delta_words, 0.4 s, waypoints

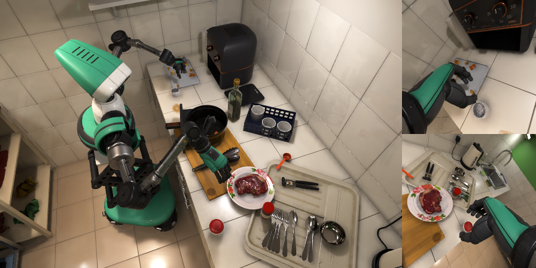R 36 860 514, -1 100 0, 82 1 -58, 54, tips 15 12 124, 21 81 126, 4 81 126, -12 82 122, -27 84 109. L -159 971 1284, 9 100 -1, -30 2 -95, 37, tips 15 -21 124, 24 -73 125, 6 -73 125, -10 -40 66, -21 -39 59. Base. Camera 1123, -3 77 63, 100 4 0

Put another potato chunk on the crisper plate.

R right 0t500500500i500500500r500500500l500500500 L left 65 down 6 away 132 tipnear 1 ccw 20 tipleft 4 open 1t500500500r500500500l500500499 B500500500
